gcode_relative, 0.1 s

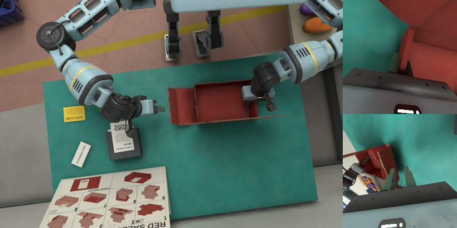R 519 -235 904, 4 60 -80, -3 -79 -61, 24. L 545 137 821, 40 -2 -92, -4 -100 1, 9. Base. Camera 603 -208 1869, -6 2 -100, 13 99 1

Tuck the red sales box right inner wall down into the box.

T1 G91 G1 X0.0 Y0.3 Z-1.4
T2 G91 G1 X0.0 Y0.0 Z0.0 A0.0 B0.0 C0.0 S6.5
